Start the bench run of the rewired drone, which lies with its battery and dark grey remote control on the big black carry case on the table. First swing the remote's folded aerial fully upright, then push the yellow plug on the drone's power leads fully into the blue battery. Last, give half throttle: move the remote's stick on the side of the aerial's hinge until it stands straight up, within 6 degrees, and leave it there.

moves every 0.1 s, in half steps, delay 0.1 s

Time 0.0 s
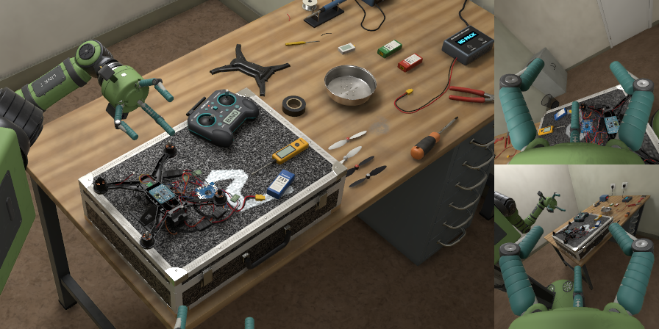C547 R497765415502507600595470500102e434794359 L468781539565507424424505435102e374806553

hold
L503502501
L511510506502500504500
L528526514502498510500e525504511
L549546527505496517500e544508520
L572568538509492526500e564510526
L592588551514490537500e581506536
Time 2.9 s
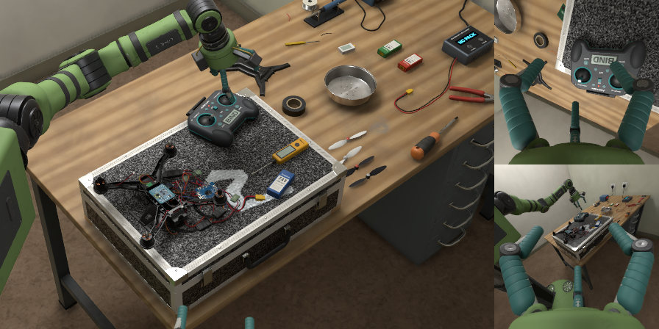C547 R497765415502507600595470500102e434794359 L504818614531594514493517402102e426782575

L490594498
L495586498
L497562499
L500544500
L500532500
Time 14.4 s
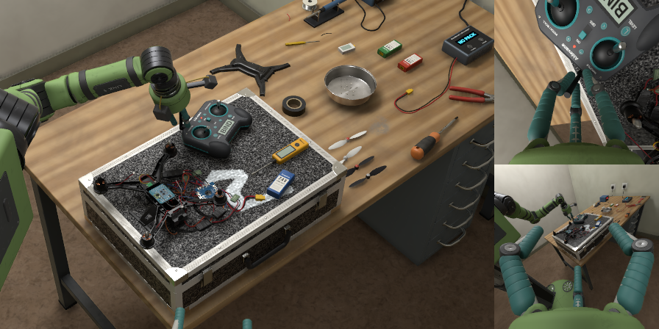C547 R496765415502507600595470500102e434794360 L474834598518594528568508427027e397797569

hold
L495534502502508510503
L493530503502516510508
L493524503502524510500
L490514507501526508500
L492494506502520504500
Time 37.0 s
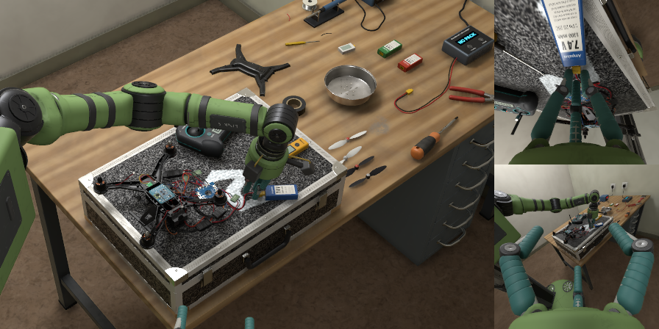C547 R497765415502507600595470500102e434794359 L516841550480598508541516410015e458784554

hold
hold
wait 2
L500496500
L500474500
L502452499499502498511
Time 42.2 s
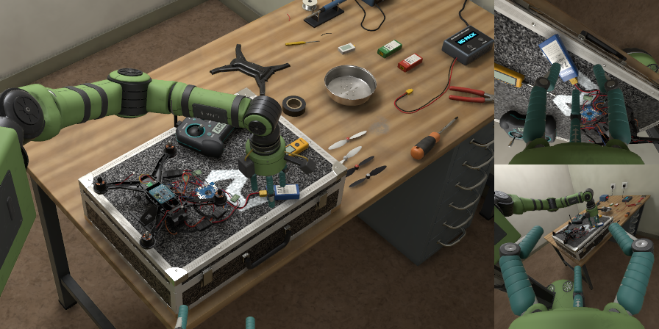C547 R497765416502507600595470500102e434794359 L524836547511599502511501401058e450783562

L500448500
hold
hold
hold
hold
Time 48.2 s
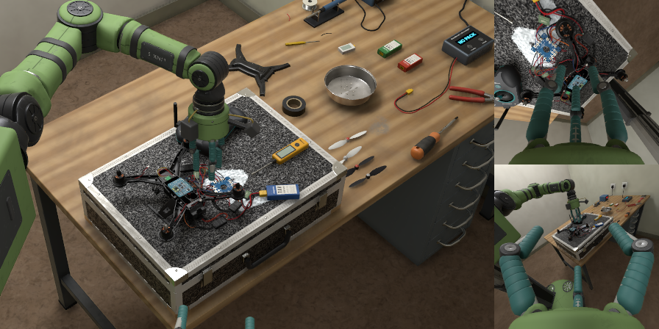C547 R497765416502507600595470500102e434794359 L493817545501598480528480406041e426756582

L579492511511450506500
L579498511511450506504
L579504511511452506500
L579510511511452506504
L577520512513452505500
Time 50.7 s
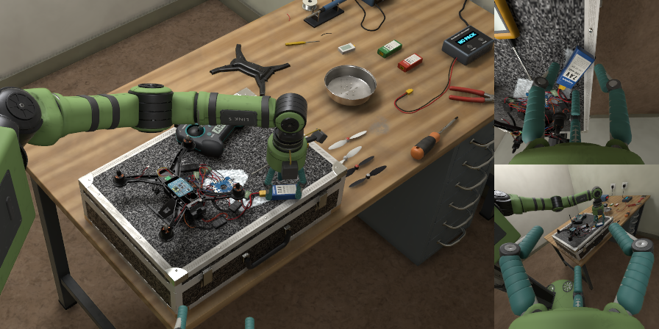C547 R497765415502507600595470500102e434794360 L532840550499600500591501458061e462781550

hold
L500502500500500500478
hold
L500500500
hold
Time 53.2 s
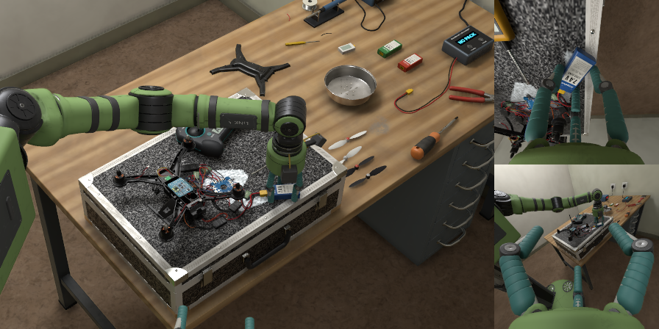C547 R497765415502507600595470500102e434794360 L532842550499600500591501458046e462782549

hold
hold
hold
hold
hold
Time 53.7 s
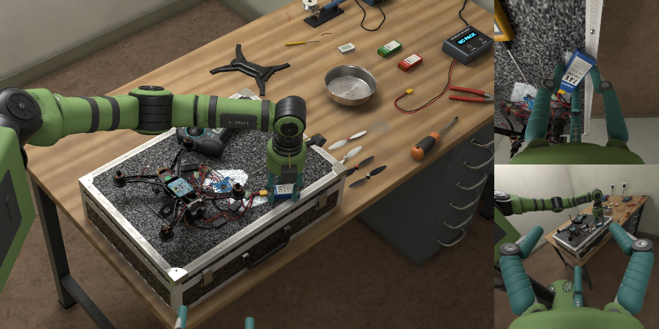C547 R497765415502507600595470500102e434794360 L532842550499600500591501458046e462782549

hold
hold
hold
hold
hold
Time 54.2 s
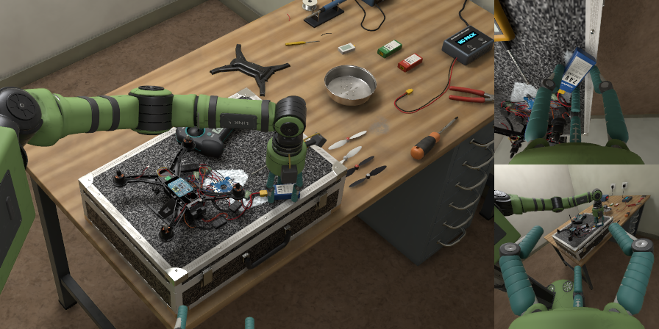C547 R497765415502507600595470500102e434794360 L532842550499600500591501458046e462782549

hold
hold
hold
hold
hold
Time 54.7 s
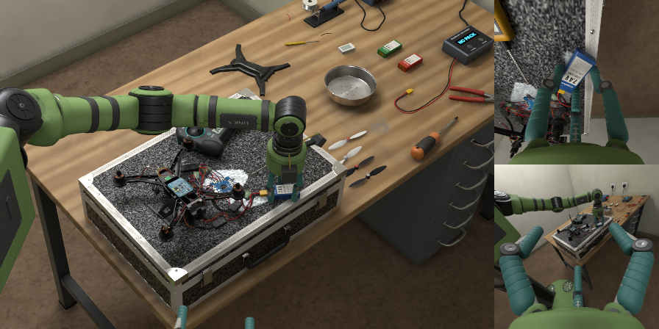C547 R497765415502507600595470500102e434794360 L532842550499600500591501458046e462782549

hold
hold
hold
hold
hold
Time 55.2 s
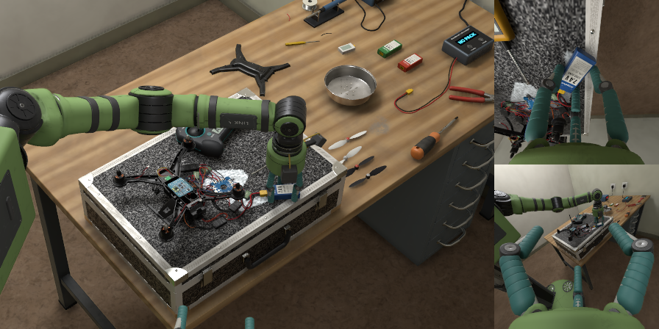C547 R497765415502507600595470500102e434794360 L532842550499600500591501458046e462782549

hold
hold
hold
hold
hold
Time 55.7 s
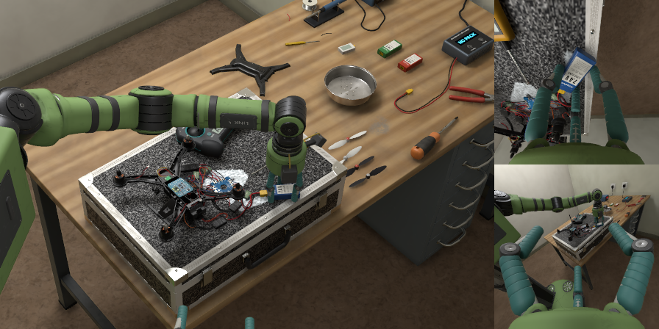C547 R497765415502507600595470500102e434794360 L532842550499600500591501458046e462782549

hold
hold
hold
hold
hold
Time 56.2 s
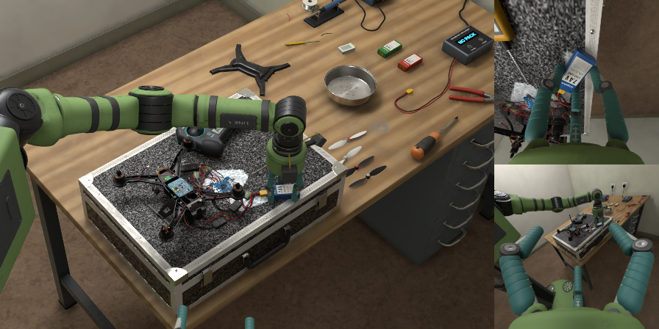C547 R497765415502507600595470500102e434794360 L532842550499600500591501458046e462782549

hold
hold
hold
hold
hold
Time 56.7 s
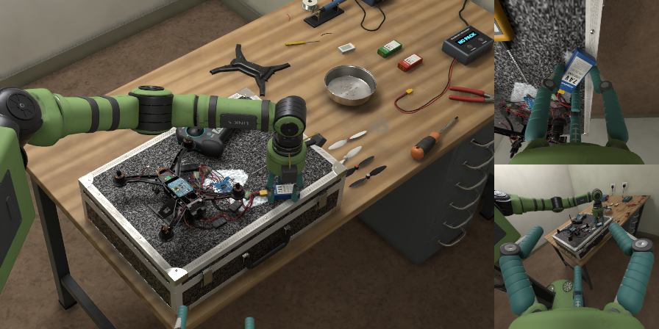C547 R497765415502507600595470500102e434794360 L532842550499600500591501458046e462782549

hold
hold
hold
hold
hold
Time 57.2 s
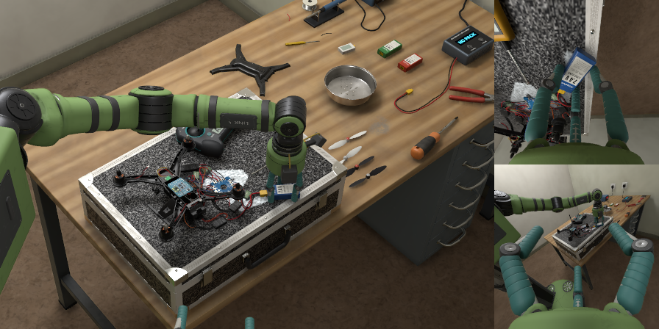C547 R497765415502507600595470500102e434794360 L532842550499600500591501458046e462782549

hold
hold
hold
hold
hold
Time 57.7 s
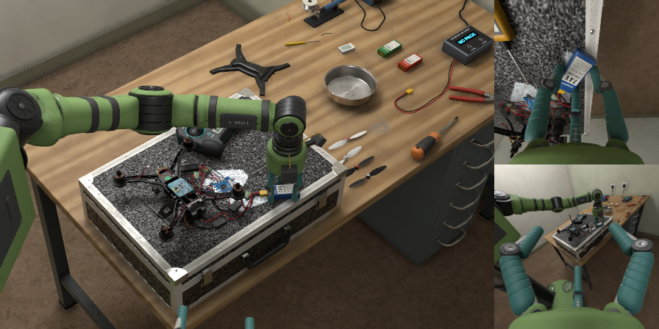C547 R497765415502507600595470500102e434794360 L532842550499600500591501458046e462782549

hold
hold
hold
hold
hold
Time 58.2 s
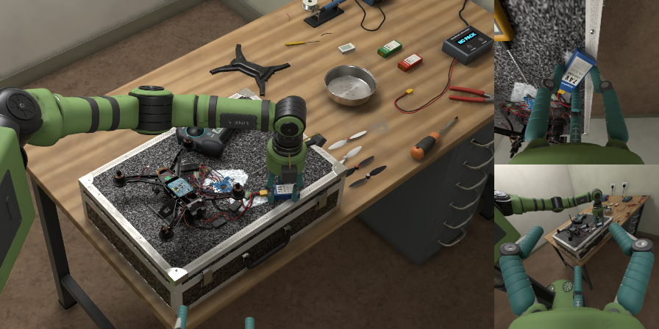C547 R497765415502507600595470500102e434794360 L532842550499600500591501458046e462782549

hold
hold
hold
hold
hold
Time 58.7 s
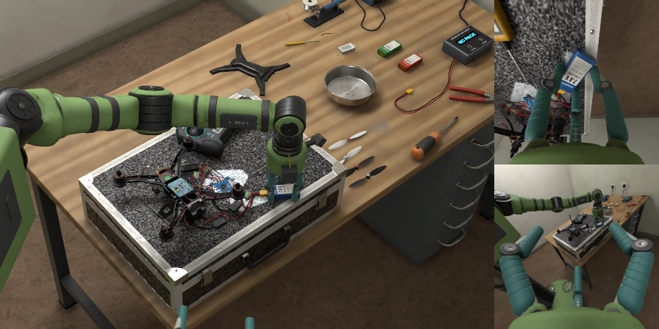C547 R497765415502507600595470500102e434794360 L532842550499600500591501458046e462782549

hold
hold
hold
hold
hold
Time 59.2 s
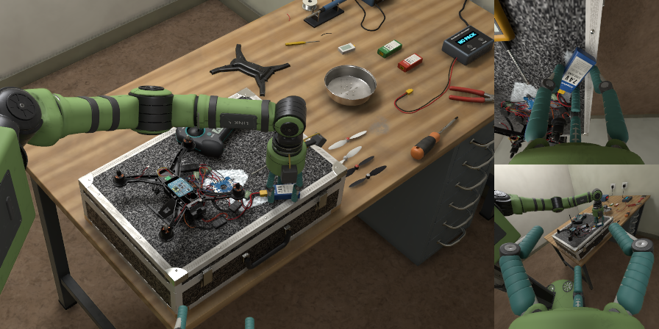C547 R497765415502507600595470500102e434794360 L532842550499600500591501458046e462782549

hold
hold
hold
hold
hold
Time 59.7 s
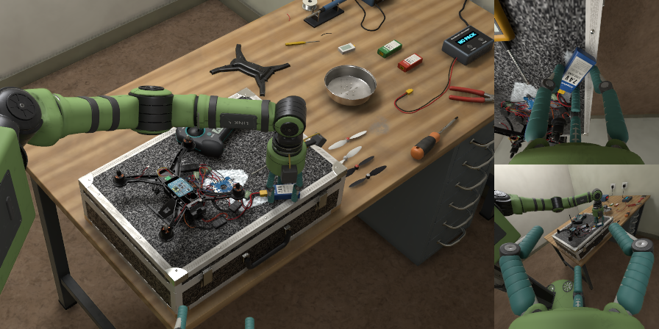C547 R497765415502507600595470500102e434794360 L532842550499600500591501458046e462782549

hold
hold
hold
hold
hold
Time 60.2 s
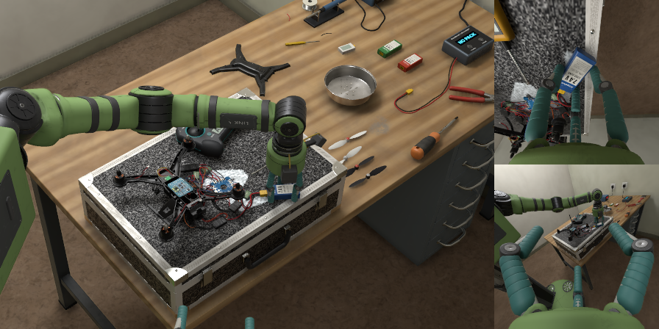C547 R497765415502507600595470500102e434794360 L532842550499600500591501458046e462782549

hold
hold
hold
hold
L499478498500502500500
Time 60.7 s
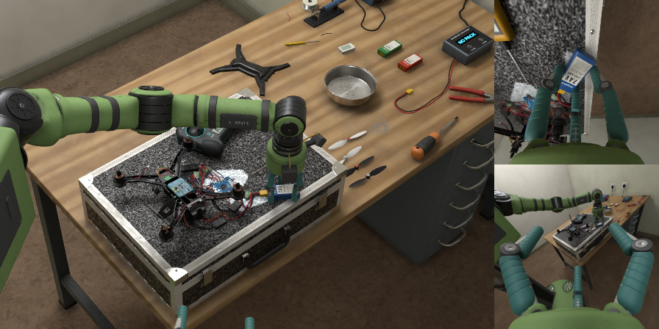C547 R497765415502507600595470500102e434794360 L532842550499600500591501458046e462782549

L498458496500506500500
L500444496500520500500
L498446495500532500500
L497454493500544500500
L497462493500548500500
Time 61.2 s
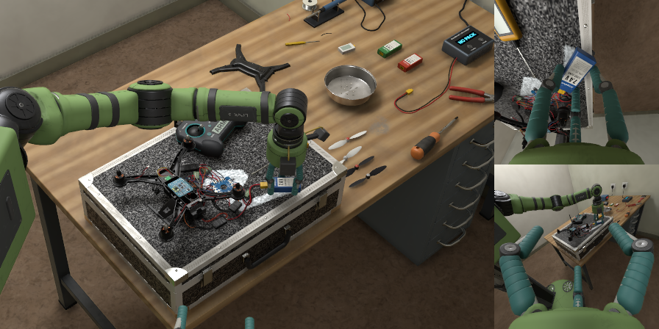C547 R497765415502507600595470500102e434794360 L532835549500600500586500449046e462780551

L498474495500550500500
L498484495500550500500
L497490497500550500500
L495492498500550500500
L493494499500550500500
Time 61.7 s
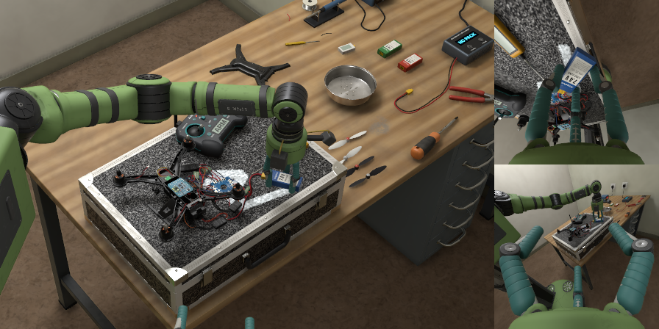C547 R497765415502507600595470500102e434794360 L531830548500600500564500423046e461778553

L493496499500550500500
L491500500500550500500
L491502500498550501500
L489504500499550503500
L489504500500550500500
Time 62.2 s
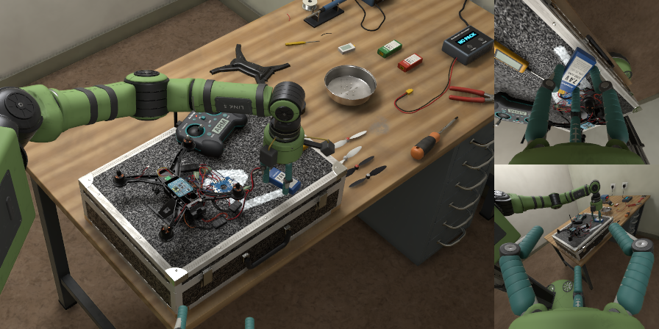C547 R497765415502507600595470500102e434794360 L529830548500600500535500406046e460777555

L488508503500550500500
L488510503500550500500
L486514504500550500500
L486516504500550500500
L486520504500550500500
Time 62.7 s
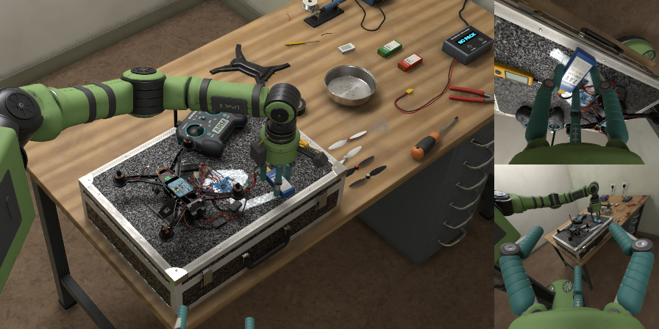C547 R497765415502507600595470500102e434794360 L527832549500600500502500400046e458777557

L488520503500550500500
L489522505500550500500
L490520507500550500500
L491522508500550500500
L489522509500550500500
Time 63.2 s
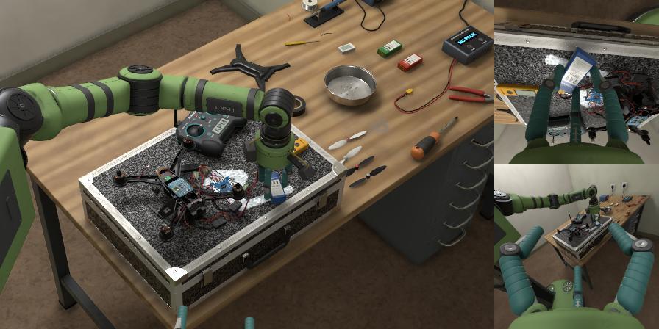C547 R497765415502507600595470500102e434794360 L525836549500600500468500405046e456778559

L489522509500550500500
L491522508500548500500
L492518506500534500500
L490516502500520500500
L490514498e490514502
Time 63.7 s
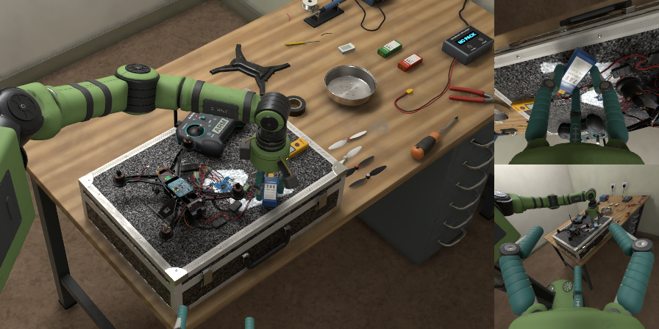C547 R497765415502507600595470500102e434794360 L523840551500600500442500419046e454778560

L489512496e490514502
L491508495e498510501
hold
hold
hold
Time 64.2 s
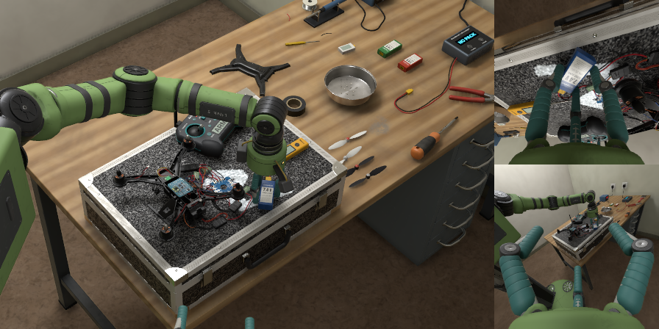C547 R497765415502507600595470500102e434794359 L522842550500600500440500420046e453780561

L500500500
hold
L500500500500500500510
L500500500500500500503
L500500500500500500508
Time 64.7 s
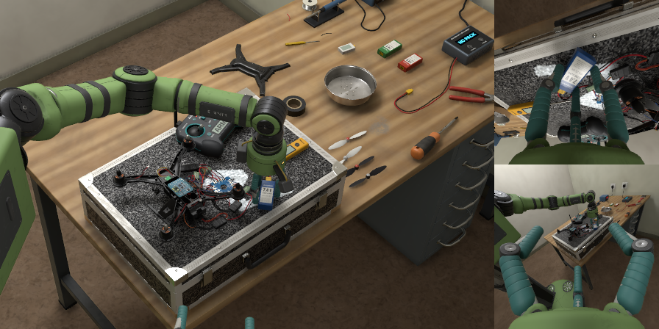C547 R497765415502507600595470500102e434794359 L522842550500600500440500420053e453780561

hold
hold
hold
hold
hold
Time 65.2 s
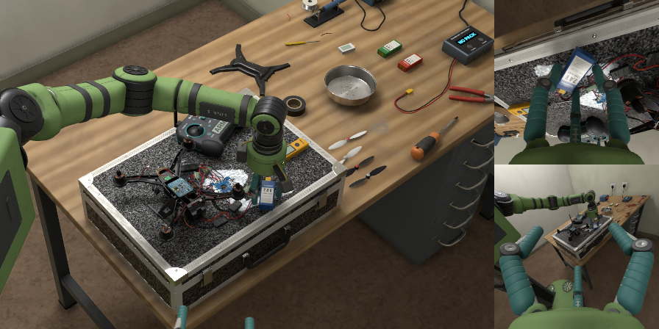C547 R497765415502507600595470500102e434794359 L522842550500600500440500420055e453780561

hold
L500498500
L500492500
L500466500
L500440500
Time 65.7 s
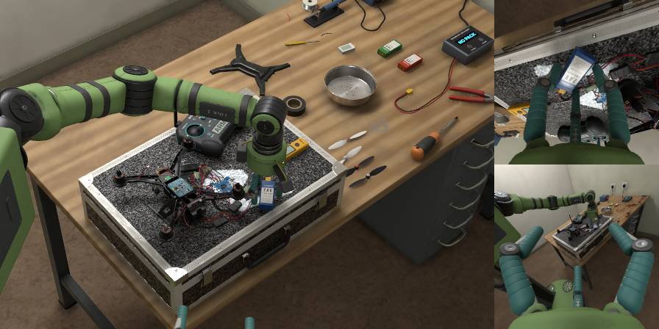C547 R497765415502507600595470500102e434794359 L522842550500600500440500420055e453780561

L500440500
hold
L500482500
hold
hold
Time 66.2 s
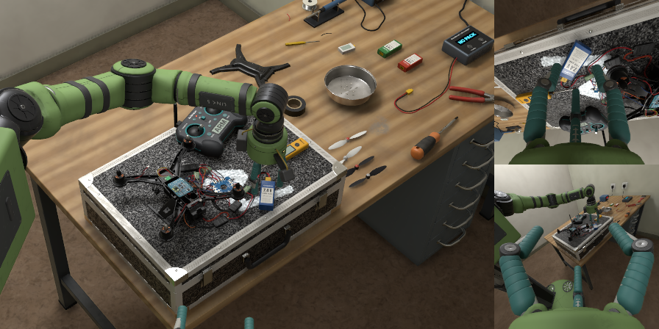C547 R497765415502507600595470500102e434794359 L521833550500600500440500420055e453777563

hold
L479472522499506498496
L457444545498512495492
L436420568498516490500
L425416577498520490495
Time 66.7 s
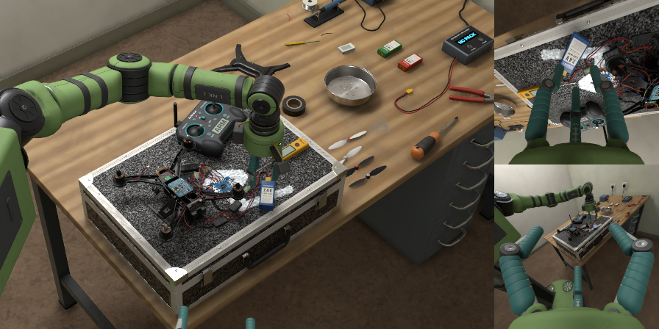C547 R498765415502507600595470500102e434794360 L519829554501600500437501422047e450775565

L418424582497522488500
L413438586495524489495
L409456592495524489500
L408474595494524487496
L407496596494524487500
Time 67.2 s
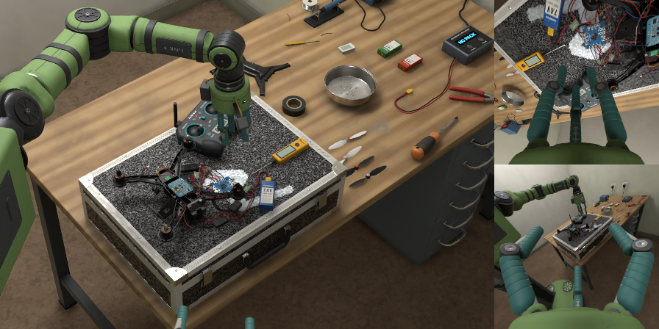C547 R497765415502507600595470500102e434794359 L503816571509599496427504432034e430760580

L407514596496524486496
L408534595496524486500
L415544590497522488500
L438538567499516492500
L465522539
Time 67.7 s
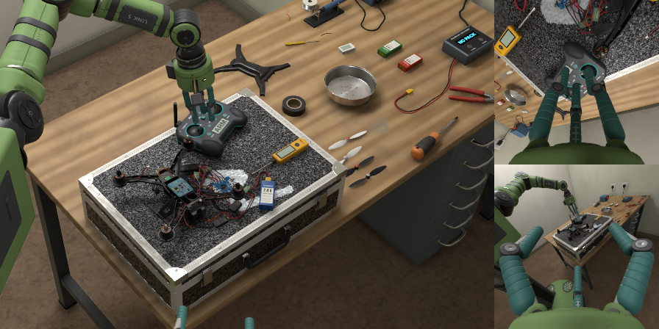C547 R497765415502507600595470500102e434794359 L485821589517598491417509445028e413738583

hold
hold
L500500500500500500500
hold
hold
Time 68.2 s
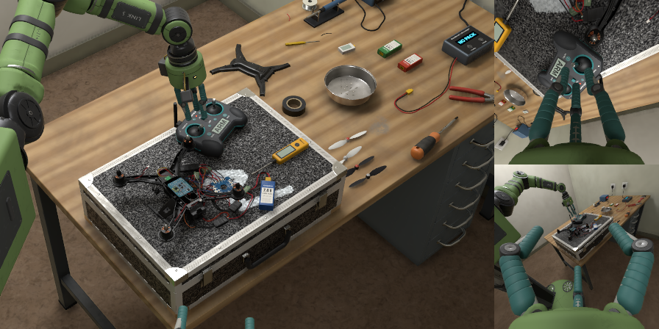C547 R497765415502507600595470500102e434794360 L482822592518598491416510447028e411737583

L505530498
L513554494
L514568492
L511558495
L505544498
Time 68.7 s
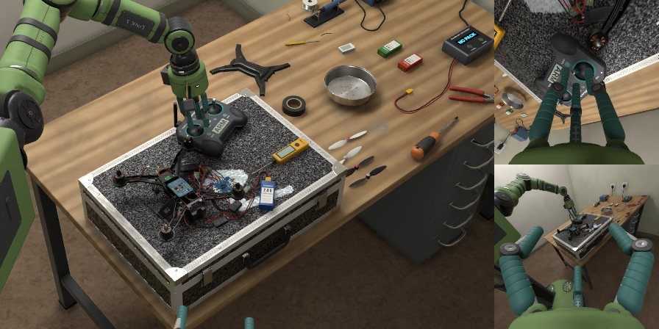C547 R497765415502507600595470500102e434794359 L484830591518598490416510447028e413740583

L502532499
L500528500
L501526502
L511524506
L523526514
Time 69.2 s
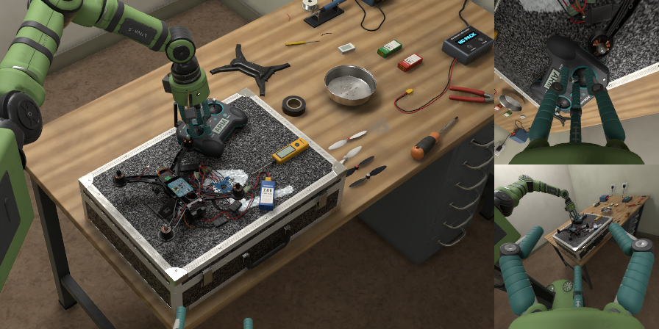C547 R497765415502507600595470500102e434794359 L484834591519598491416511447029e415743583

L537526519
L540526522
L531526517
L519524509498502501497
L511524504498502501496
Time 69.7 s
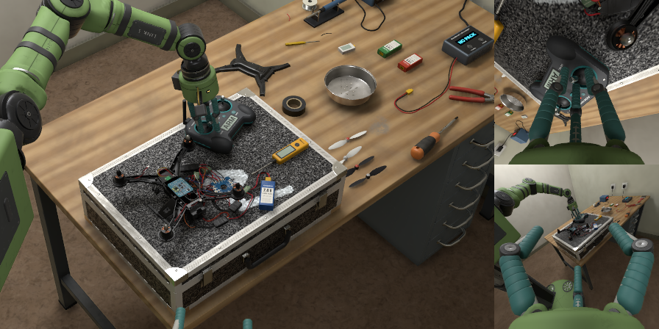C547 R496765415502507600595470500102e434794359 L490834594518598491416511446029e419748583

L505524502500502500509
L505526502500502500490
hold
hold
L504526500498500501510
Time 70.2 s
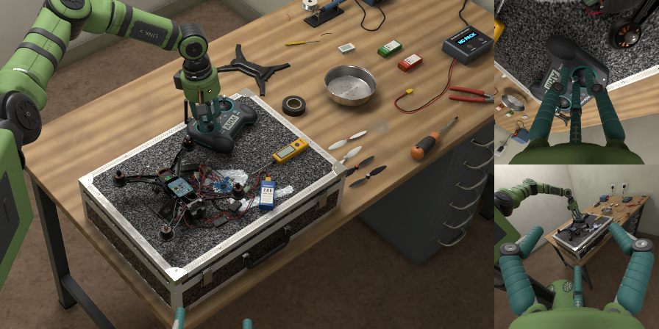C547 R496765415502507600595470500102e434794359 L490834594518598491416510447027e420749583

L504526500
L503524501500500500508
hold
hold
L500524500498502501500
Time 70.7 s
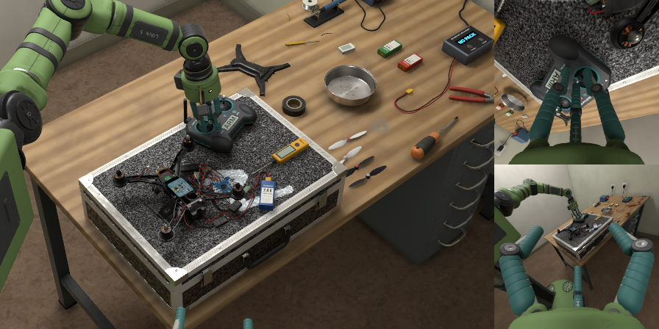C547 R497765415502507600595470500102e434794359 L491834594518598491416511447027e420749583

hold
hold
hold
L501508502
L501494502
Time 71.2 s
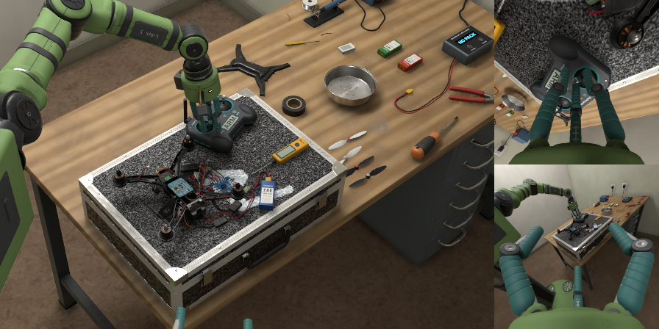C547 R497765415502507600595470500102e434794359 L491834594518598491416511447027e420749583

L496492502
L494492501
L491504500
L495518498
L497532499
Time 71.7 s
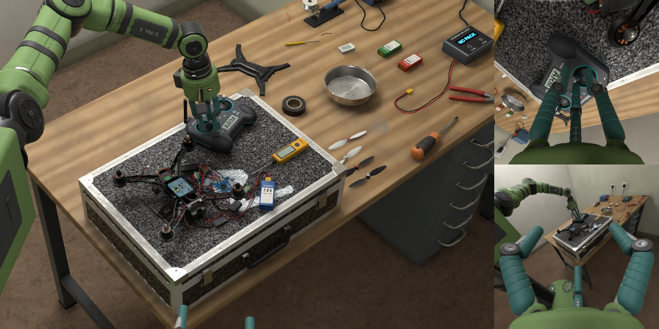C547 R497765416502507600595470500102e434794359 L490834595518598490416510447028e419748583

L500538500499500498495
L498542501493500488500
L498544501486502478493
L496542502480502469500
L495542502478502464500
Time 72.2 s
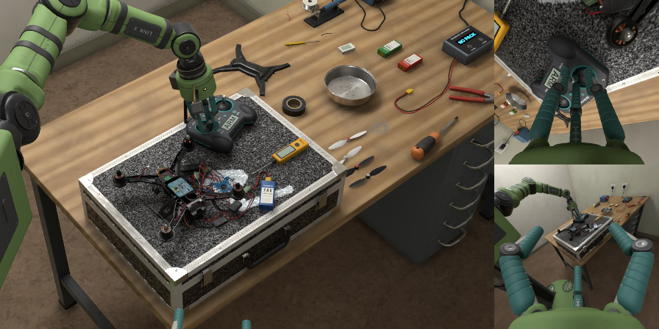C547 R496765414502506600595469500102e434794359 L489833595526596488417516447026e418747583

L495542502478502464500
L493542503478500464500
L493544503478500466500
L493544505479500468500
L495544504486500478500
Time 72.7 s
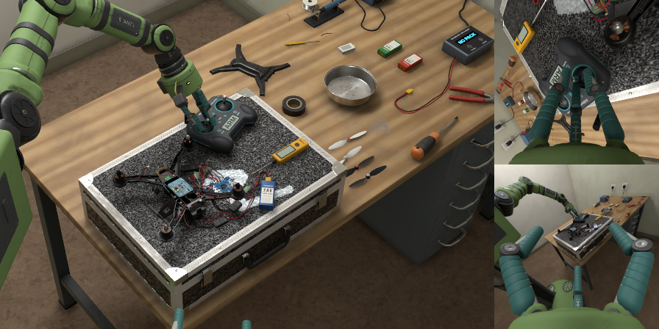C547 R496765414502506600595470500102e434794359 L488833595551582474423530444025e412745584

L497544503492500491507
hold
L499546503500500504500
hold
hold
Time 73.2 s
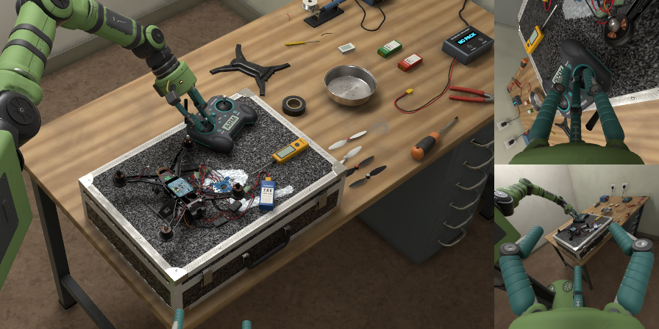C547 R496765414502506600595470500102e434794359 L488833595558575469426534442024e410747584

hold
hold
L498542501497500499504
L497540503495500493500
hold
